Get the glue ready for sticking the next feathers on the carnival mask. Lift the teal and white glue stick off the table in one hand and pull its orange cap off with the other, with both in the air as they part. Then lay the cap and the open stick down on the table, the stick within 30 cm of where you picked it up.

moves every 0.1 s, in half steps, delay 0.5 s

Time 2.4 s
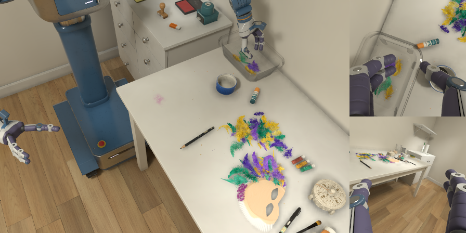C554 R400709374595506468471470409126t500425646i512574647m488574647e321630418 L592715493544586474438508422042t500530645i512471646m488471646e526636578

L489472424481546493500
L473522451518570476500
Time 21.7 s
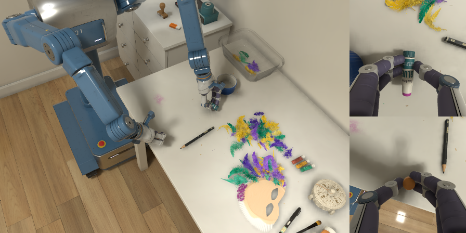C554 R490751408545579542576491435011t500485645i512511646m488515647e413666439 L547751450533593484440508420015t500517646i512487646m488485646e500636510

Rt500512495i500492497m500487495 Lt500491497i500508497m500508497
Rt500505498i500497499m500495498 Lt500496499i500503499m500503499
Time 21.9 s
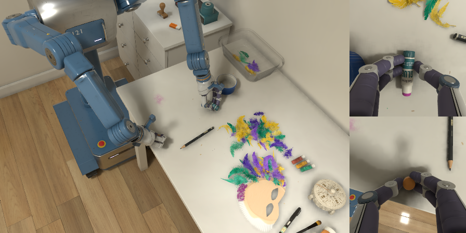C554 R490754408545579542575493434011t500485645i512511646m488515647e413667439 L547754451535593485440509420015t500517646i512487646m488485646e501637510

Rt500499500i500501500m500501500 Lt500501500i500499500m500499500
Rt500497500i500503500m500503500 Lt500503500i500497500m500497500
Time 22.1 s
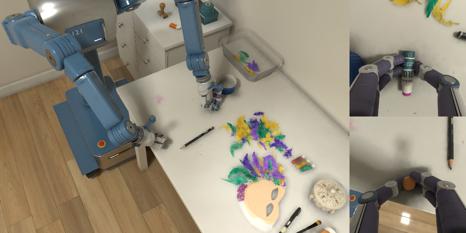C554 R490754408545579542575493434011t500486645i512512646m488515647e413668438 L547754451535592485439510421015t500517646i512487646m488485646e501637510

Rt500495500i500504500m500505500 Lt500505500i500495500m500495500
Rt500488500i500513500m500512500 Lt500511500i500488500m500490500
